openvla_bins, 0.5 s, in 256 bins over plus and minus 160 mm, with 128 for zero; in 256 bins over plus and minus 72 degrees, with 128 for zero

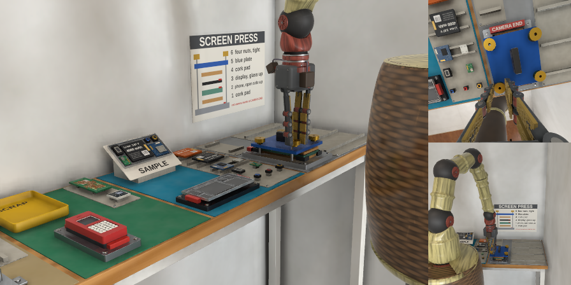R 200 -15 1204, 3 97 25, 78 -18 60, 26. Base. Camera 366, -2 -97 -25

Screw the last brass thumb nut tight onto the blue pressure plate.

125 127 130 128 128 128 39 128 128 128
